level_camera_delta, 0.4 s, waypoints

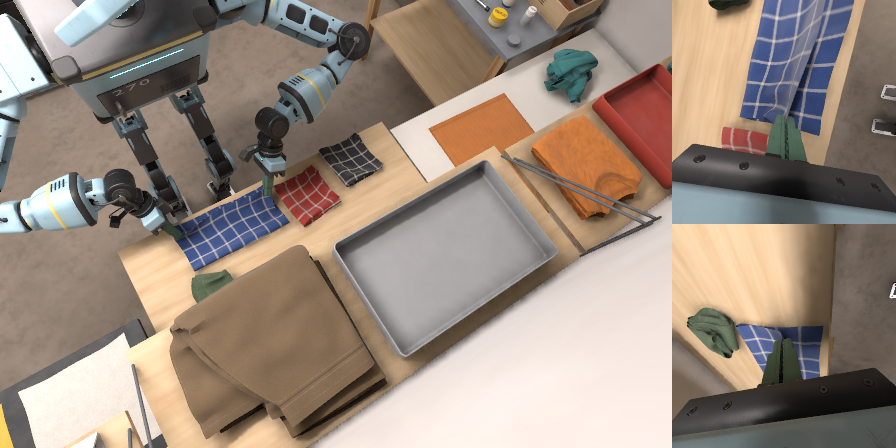R -319 1187 404, 46 86 -24, -47 47 75, 2. L -77 1184 545, -6 83 -56, -48 47 74, 2. Base. Camera 1988, 10 93 35, 99 -10 0

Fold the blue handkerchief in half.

R493520512497500498498 L495520509497500498499 B500500500
